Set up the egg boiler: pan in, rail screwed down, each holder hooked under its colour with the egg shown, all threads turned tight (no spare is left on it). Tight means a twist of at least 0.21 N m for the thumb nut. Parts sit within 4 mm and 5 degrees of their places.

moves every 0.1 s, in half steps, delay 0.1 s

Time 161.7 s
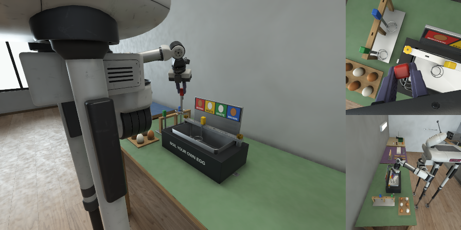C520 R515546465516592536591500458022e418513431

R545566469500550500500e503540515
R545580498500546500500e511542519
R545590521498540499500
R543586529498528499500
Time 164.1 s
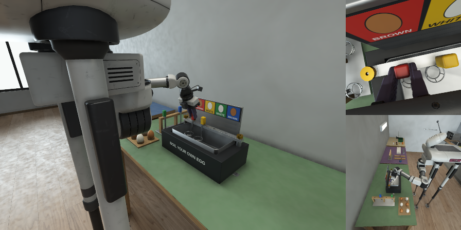C520 R530580465531592525563500422022e422532438

R500508500
hold
hold
R500502500500500500511
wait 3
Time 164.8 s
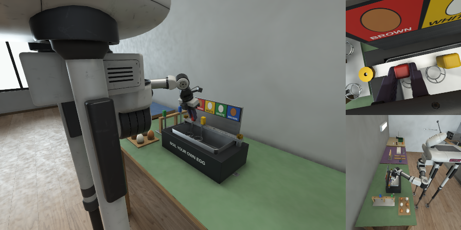C520 R530580465531592525563500422022e422532438

hold
hold
R497490498
R491470493
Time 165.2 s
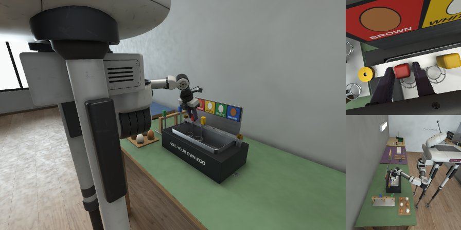C520 R530581465531592525563500422033e422532438

R483454489500498500500
R479446488499496502500
R470452499496488502505
R459466516493474502500
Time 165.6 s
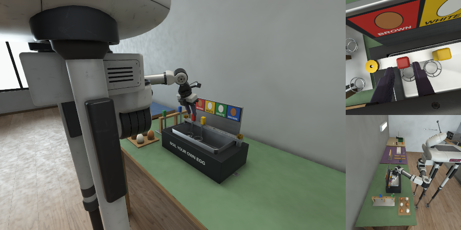C520 R526571463530592525565500424033e419527435

R450482534489456504500
R447494544488444506500
R446502549489436507500
R444506550492432507500
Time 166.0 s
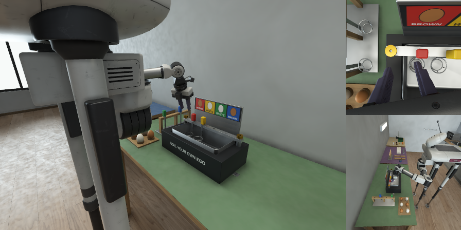C520 R516568470518595526586498449038e418522433

R446506552495432506500
R448506553498432506500
R448506553503432505500
R448508553506434505500
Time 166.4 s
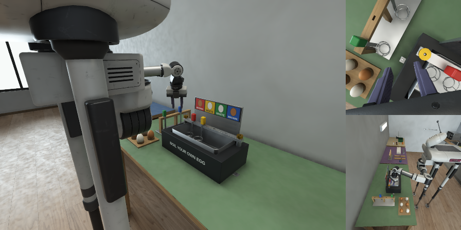C520 R504569481500596528600500497038e419517433

R449510554508434506500
R450514552509432505500e517500511
R454522548512438504500e512506510
R459534544513448503500
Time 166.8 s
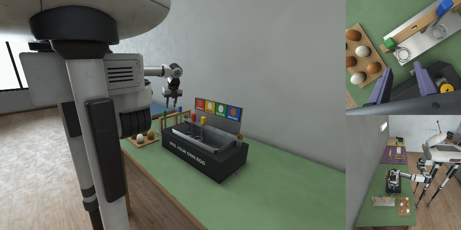C520 R493572492483594530590502544038e422516435

R467542535510464503500
R477550525506480502500
R485550519
R488546516
